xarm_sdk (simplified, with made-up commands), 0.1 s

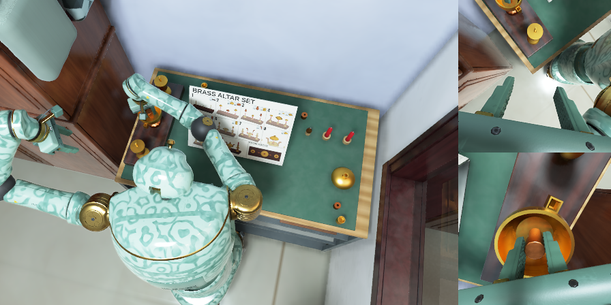R 567 124 143, -1 0 -100, -32 95 0, 26. L 342 312 410, 13 -29 -95, -92 -39 -1, 58. Base. Camera -115 -197 1444, 35 0 -94, -6 -100 -2
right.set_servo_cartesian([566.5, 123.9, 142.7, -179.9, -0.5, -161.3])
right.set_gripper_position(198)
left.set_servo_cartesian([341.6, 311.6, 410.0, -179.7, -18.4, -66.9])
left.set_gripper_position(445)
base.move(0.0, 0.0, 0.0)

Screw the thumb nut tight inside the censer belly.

right.set_servo_cartesian([567.2, 124.1, 142.1, -179.9, -0.5, -161.2])
right.set_gripper_position(153)
left.set_servo_cartesian([342.0, 311.8, 409.9, -179.7, -18.4, -66.9])
base.move(0.0, -0.1, 0.0)
